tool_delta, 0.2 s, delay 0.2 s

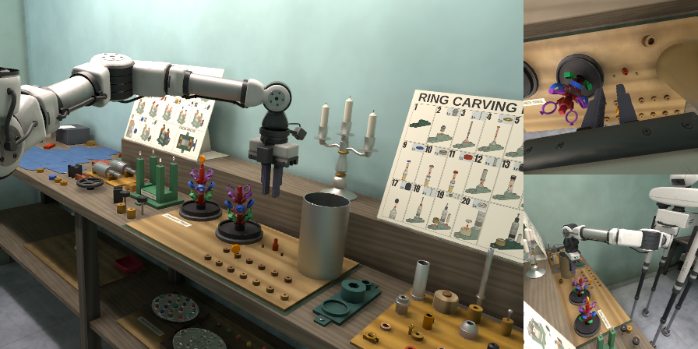R 42 313 992, 1 100 2, 81 0 -59, 19. Camera 461, 2 27 96, 100 -7 0

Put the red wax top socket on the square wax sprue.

R488531573500498498500
